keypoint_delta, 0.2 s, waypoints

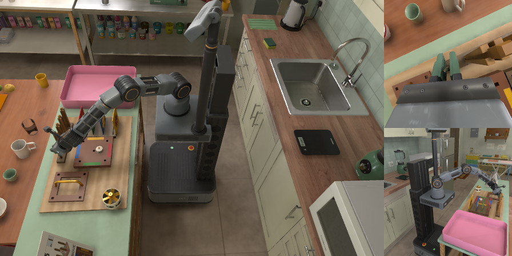R -599 1229 812, -68 73 13, 19 0 98, 10. Base. Camera 1336, 6 78 62, 100 -7 0

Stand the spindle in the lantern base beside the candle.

R501481500502500510498500491 B500500500
